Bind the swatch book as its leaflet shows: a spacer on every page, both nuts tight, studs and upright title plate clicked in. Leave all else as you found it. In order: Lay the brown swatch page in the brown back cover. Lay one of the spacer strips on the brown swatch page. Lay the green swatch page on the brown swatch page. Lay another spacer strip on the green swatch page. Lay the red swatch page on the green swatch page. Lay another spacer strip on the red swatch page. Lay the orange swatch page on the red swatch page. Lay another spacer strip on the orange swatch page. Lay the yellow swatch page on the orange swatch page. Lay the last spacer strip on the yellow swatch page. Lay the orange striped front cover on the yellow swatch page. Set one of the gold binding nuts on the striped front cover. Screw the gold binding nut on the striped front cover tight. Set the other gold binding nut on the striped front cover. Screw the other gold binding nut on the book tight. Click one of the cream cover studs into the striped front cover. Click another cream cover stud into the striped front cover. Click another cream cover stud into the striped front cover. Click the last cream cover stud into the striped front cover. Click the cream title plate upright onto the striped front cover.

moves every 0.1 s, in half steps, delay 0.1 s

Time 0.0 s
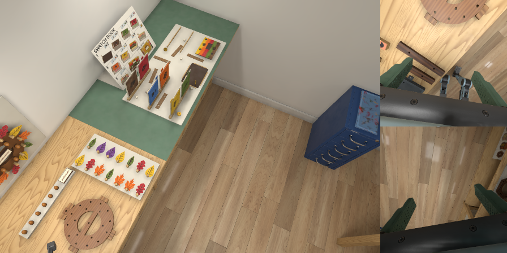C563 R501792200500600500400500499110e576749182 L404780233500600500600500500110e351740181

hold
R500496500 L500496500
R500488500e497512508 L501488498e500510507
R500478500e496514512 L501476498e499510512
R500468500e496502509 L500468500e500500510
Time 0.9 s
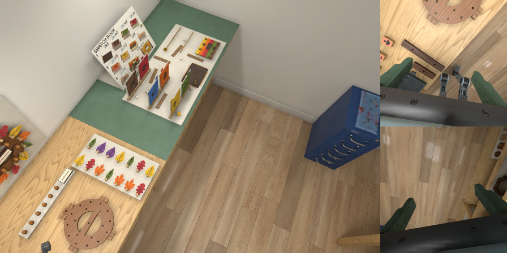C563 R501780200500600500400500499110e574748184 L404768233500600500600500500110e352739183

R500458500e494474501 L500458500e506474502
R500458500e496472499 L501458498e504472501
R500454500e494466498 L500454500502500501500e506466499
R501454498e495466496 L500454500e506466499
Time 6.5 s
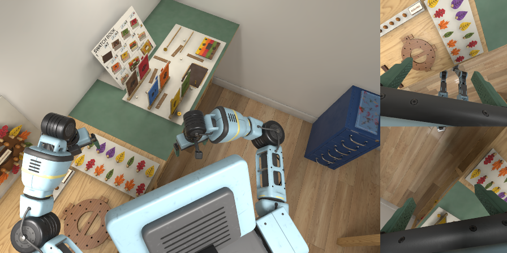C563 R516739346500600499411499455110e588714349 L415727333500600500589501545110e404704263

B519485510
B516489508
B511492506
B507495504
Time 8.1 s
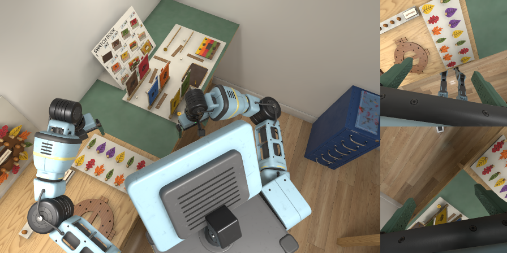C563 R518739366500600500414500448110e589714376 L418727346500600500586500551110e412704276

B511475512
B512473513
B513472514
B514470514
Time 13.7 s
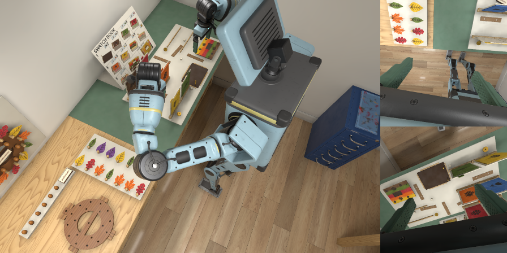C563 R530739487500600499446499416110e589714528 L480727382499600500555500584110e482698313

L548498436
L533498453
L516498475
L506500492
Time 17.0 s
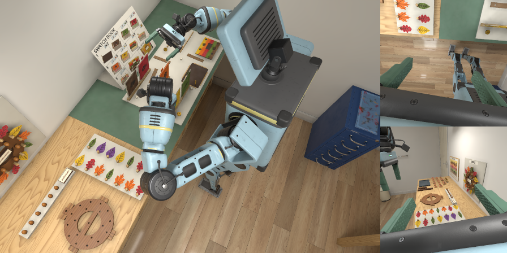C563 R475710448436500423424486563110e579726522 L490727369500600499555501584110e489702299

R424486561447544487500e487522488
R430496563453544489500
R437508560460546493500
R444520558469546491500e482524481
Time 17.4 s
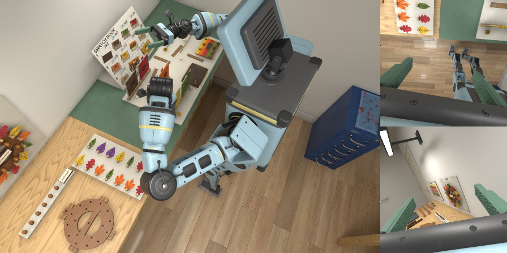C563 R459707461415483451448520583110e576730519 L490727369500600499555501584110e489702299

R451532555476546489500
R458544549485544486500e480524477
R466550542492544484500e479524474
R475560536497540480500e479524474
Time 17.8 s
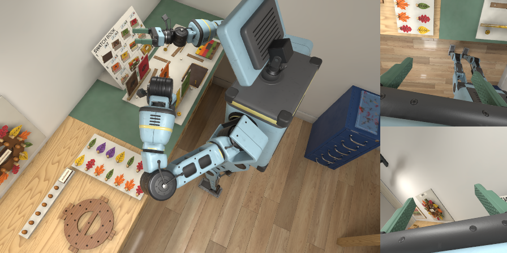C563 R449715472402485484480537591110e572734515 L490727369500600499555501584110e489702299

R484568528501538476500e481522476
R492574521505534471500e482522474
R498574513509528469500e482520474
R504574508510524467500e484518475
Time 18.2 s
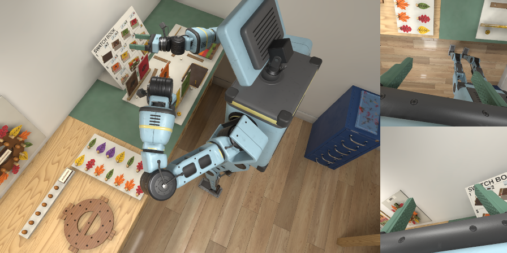C563 R446730478401504511512536593110e568739509 L490727369500600499555501584110e489702299

R509576502509520464500e484518475
R515570496509516464500e485516476
R519570494509512464500e488514479
R522564491510510467500e488512479
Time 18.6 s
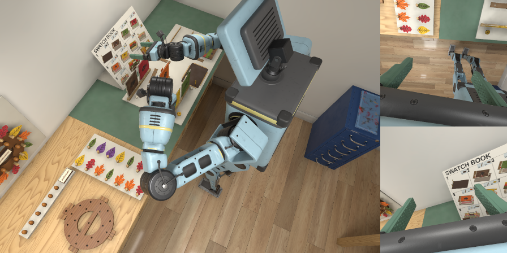C563 R448746478407528525532523592110e565743504 L490727369500600499555501584110e489702299

R523556490509508469500e490512480
R522552487507504470500e490512483
R520544490506502475500e492508487
R520536490505502476500e494506488
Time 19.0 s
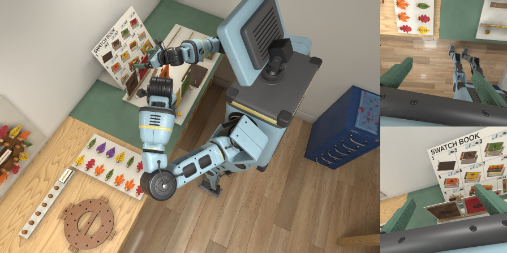C563 R453758475417547531540509591110e563746500 L490727369500600499555501584110e489702299

R517528490504502481500e494506488
R513524492504500485500e497506490
R509516494501500488500e499504494
R507508498500500493500
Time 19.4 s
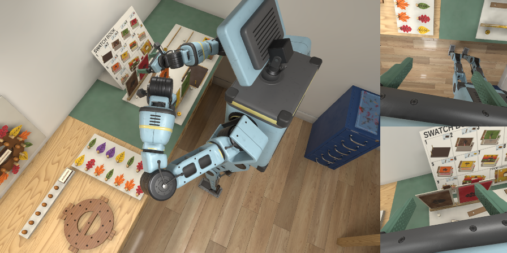C563 R456764474424556533541501591110e562748497 L490727369500600499555501584110e489702299

R504506498
hold
hold
R489516504500500500460
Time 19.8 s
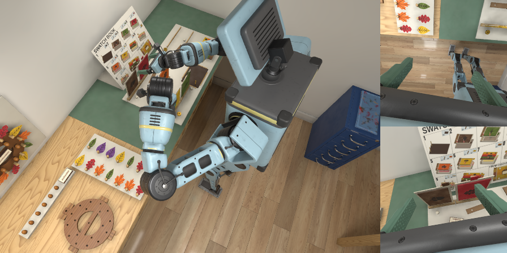C563 R457765473425558534541500591110e561748497 L490727369500600499555501584110e489702299

R477532510500500500460
R468548513500500500460
R465550516502500501460
R470546513502500501466
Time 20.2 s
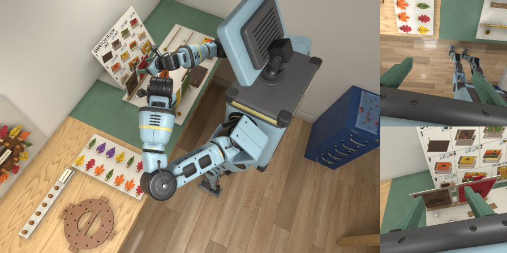C563 R452773476426558534541500591068e560749495 L490727369500600499555501584110e489702299

R477534510
R486520505
hold
hold
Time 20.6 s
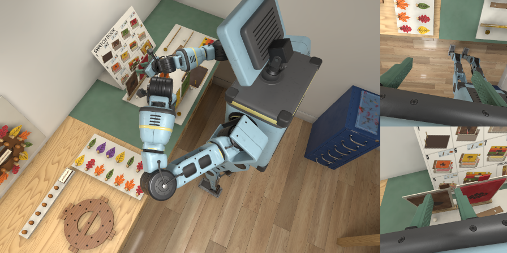C563 R447779477425557534541500591041e559751491 L490727369500600499555501584110e489702299

hold
R484506511
R471512518
R468514516499498502500
R474514511
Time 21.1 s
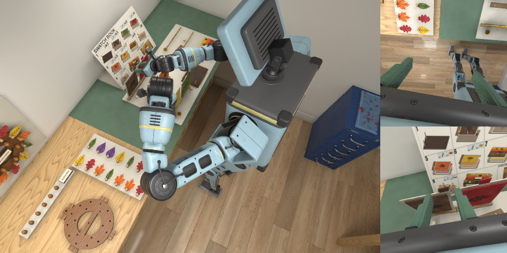C563 R444780479425557534541500591041e558750489 L490727369500600499555501584110e489702299

R480514510
R484512508
hold
R497502500
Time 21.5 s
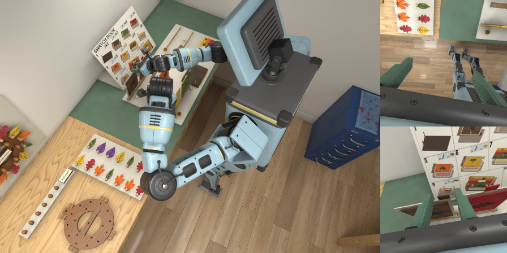C563 R440783482425557533541501591041e555749485 L490727369500600499555501584110e489702299

hold
hold
R500500500500502500460
hold
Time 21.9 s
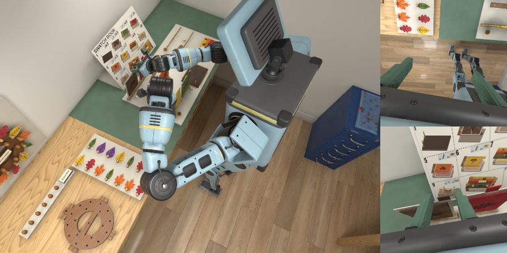C563 R439783482425557533541501591039e555749485 L490727369500600499555501584110e489702299

hold
hold
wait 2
R500484500
R500468500
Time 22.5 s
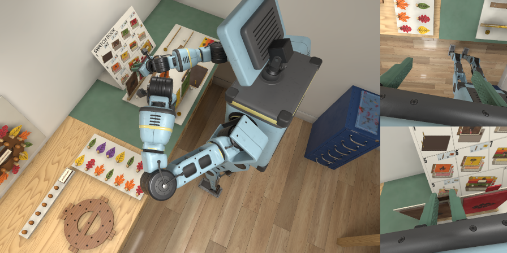C563 R439783482425557534541501591021e555749485 L490727369500600499555501584110e489702299

R500454500
R503448500
R514444501487504500500
R529442502473510499500
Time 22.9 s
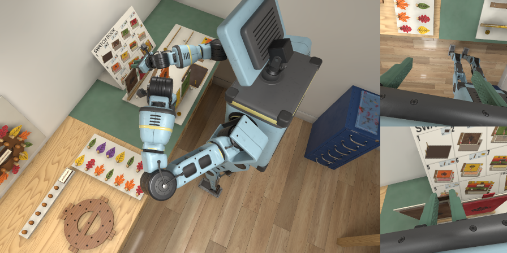C563 R440775482425557534541501591021e555746487 L490727369500600499555501584110e489702299

R546430505461516498500
R560416507451520498500
R570410513444524498500
R576420522441526495500
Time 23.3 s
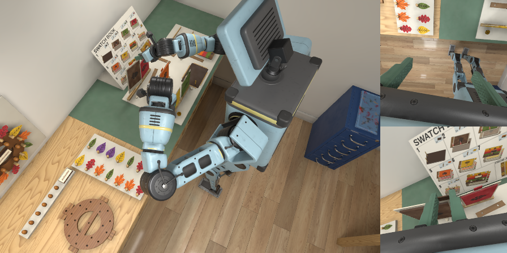C563 R451757483429566523552528580021e560742498 L490727369500600499555501584110e489702299

R582440537440530493500
R589464552442534491500
R591492566445536486500
R591512576449536484500
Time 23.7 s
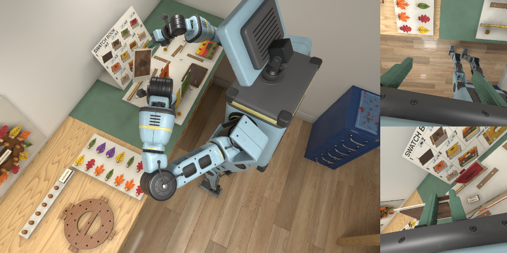C563 R466746490435575509567552553021e566743506 L489727369500600499555501584110e489702299

R590524580451536485500
R587528581452534484500
R588528582453534482500
R590528580455534483500
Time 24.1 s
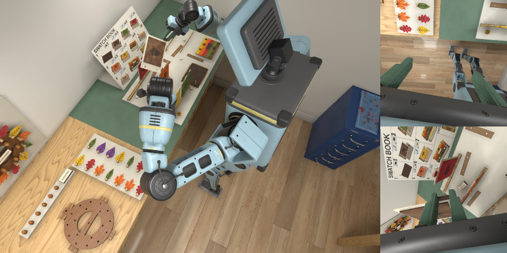C563 R485749506444583495582556514021e579749514 L490727369500600499555501584110e489702299

R592534574456532485500
R592540567458528483500
R595550554462524481500e576518525
R599558542466518479500e586514525
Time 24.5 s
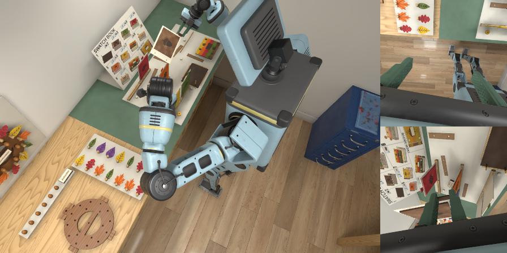C563 R505756522451585479587544477021e594754520 L490727369500600499555501584110e489702299

R601566526470510480500e593508523
R599572512473504479500e588512514
R599578505476502479500
R597580501478500479500
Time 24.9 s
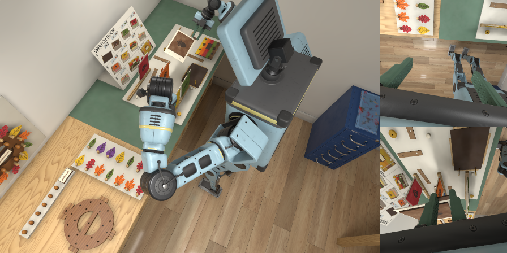C563 R529773529463585462589521460021e617759524 L490727369500600499555501584110e489702299

R594574501480498480500
R589574502482498481500e570498500
R562568501487500488500e553494500
R532558501492500494500e526502495
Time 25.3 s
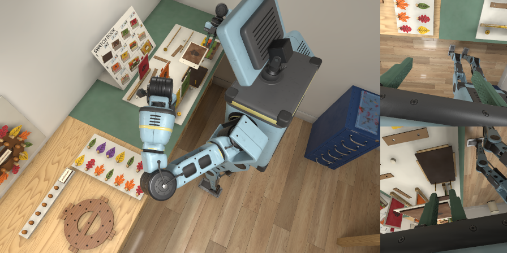C563 R548789529475583450591502459021e631760524 L490727369500600499555501584110e489702299

R511534498
R503512500
hold
R500500500
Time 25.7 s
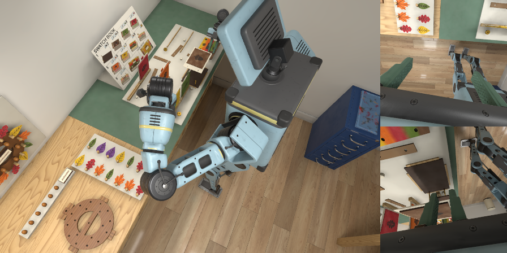C563 R551795529477582448591500459021e632760523 L489727369500600499555501584110e489702299

R498506499
R496528492
R494552485
R492566484499502502500
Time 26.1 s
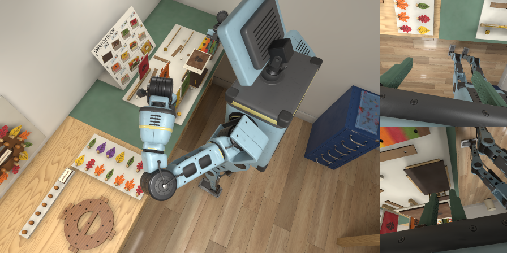C563 R550799528477582448591500459021e632761523 L490727369500600499555501584110e489702299

R492566487
R496560492
R500544497
R500526500
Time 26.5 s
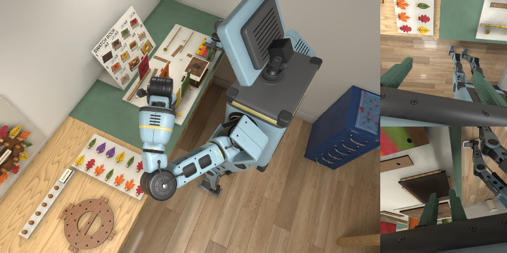C563 R549812526476581447591500458021e632766519 L490727369500600499555501584110e489702299

hold
hold
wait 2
R502502501
R502504501
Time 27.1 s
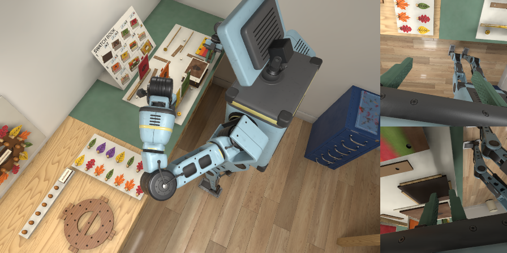C563 R549814526476582448591500458021e631767519 L490727369500600499555501584110e489702299

R502508501
R500510500
R500510500503500500500
R500508500504500498500
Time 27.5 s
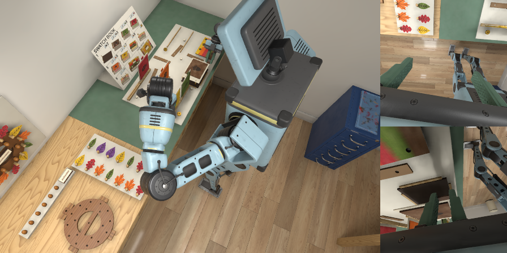C563 R549816526476582448591500458021e631768518 L490727369500600499555501584110e489702299

R500508500507500498500
R498508499507500498500
R497506500
R496502499
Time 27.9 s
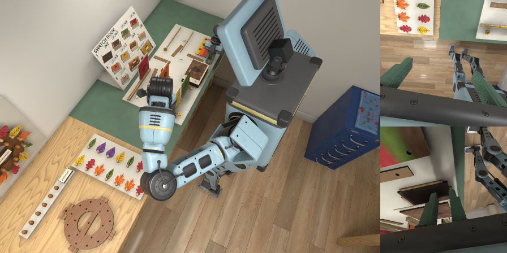C563 R549818526477584452591501458021e631768518 L490727369500600499555501584110e489702299

R500500497
R505500496
R507500500
R504500505
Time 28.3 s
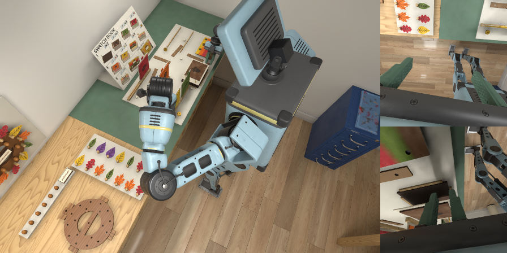C563 R550818526477584452591501458021e632768518 L490727369500600499555501584110e489702299

R499502504
R495502504
R494500501
R495502496
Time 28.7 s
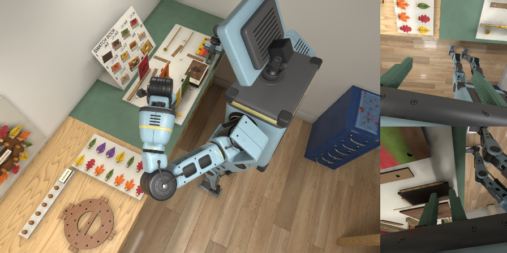C563 R549818526477584451591501459021e631768518 L490727369500600499555501584110e489702299

R498514496
R501526498
R503532500
R504530501
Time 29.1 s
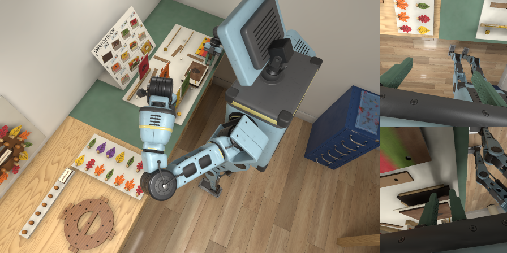C563 R549822526477584451591501458021e630769517 L490727369500600499555501584110e489702299

R502518501
hold
R500502500
hold
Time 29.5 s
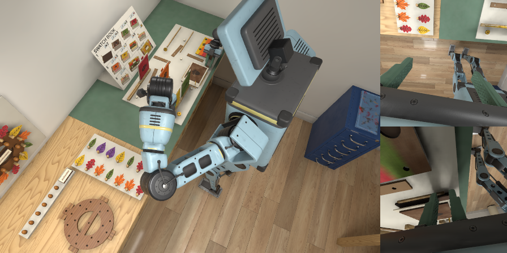C563 R549825526477584452591501458021e630770516 L490727369500600499555501584110e489702299

hold
hold
R500498500500500500513
hold
hold
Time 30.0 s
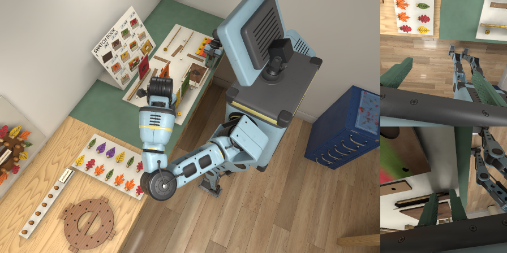C563 R549825526477584452591501458034e630770516 L490727369500600499555501584110e489702299

hold
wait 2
R503478512502498501497
R505458526506490505500
R494460531522470514500
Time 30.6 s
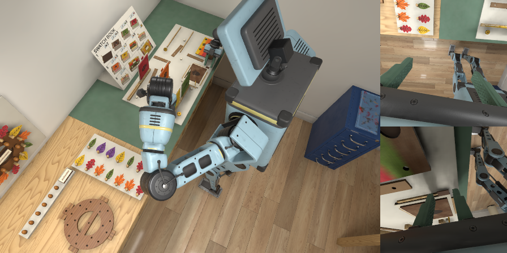C563 R549824527477585452591501459031e630770517 L490727369500600499555501584110e489702299

R481478528536448522500
R471492525545436527500
R466498525548432526500
R468500523546432522500
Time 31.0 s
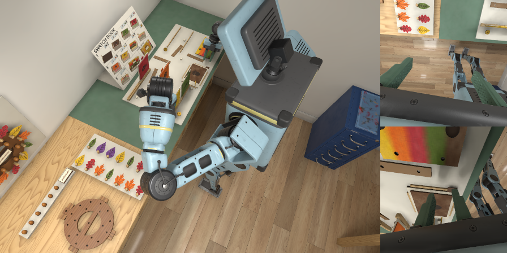C563 R546818533478591465598521493031e629766520 L490727369500600499555501584110e489702299

R469500524547430518500
R469500524548428513500
R466498525548426509500
R468498523546430505500
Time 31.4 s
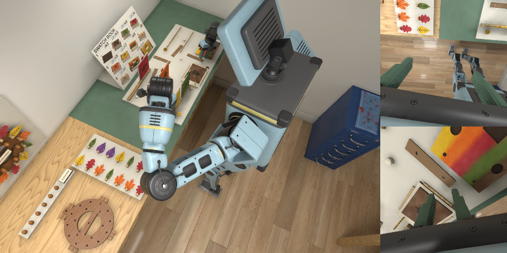C563 R539818539477597490578524557031e625763522 L490727369500600499555501584110e489702299

R472498521542436501500
R477498518536448499500
R483498512526464499500
R491500506513480500500
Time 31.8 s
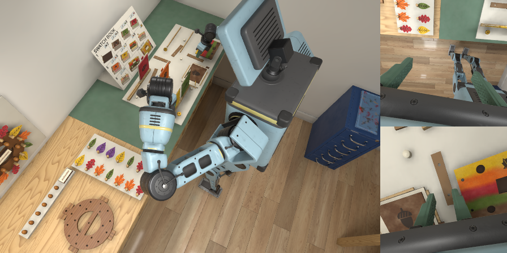C563 R533818543477597509546503589031e621762523 L490727369500600499555501584110e489702299

hold
hold
hold
R507518498500504500500
